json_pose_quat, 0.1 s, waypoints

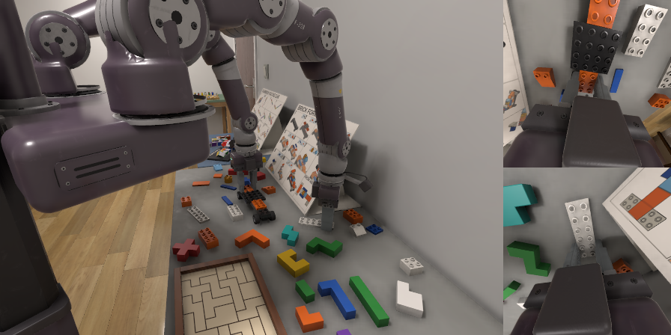R 492 -217 13, -1 0 -100, 92 39 -1, 31. L 468 65 44, 0 0 -100, -88 47 0, 31. Base. Camera -133 -529 447, 67 64 -37, 68 -73 -3
{"right": {"position": [0.492, -0.217, 0.013], "rotation": [0.005, -0.551, -0.835, 0.001], "gripper": 0.031}, "left": {"position": [0.468, 0.065, 0.044], "rotation": [0.000, -0.515, 0.857, 0.000], "gripper": 0.031}, "base": [0.000, 0.000, 0.000]}

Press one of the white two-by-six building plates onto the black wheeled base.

{"right": {"position": [0.492, -0.218, 0.012], "rotation": [0.001, -0.552, -0.834, 0.001], "gripper": 0.000}, "left": {"position": [0.468, 0.065, 0.042], "rotation": [-0.003, -0.513, 0.858, 0.002], "gripper": 0.039}, "base": [0.000, 0.000, 0.001]}
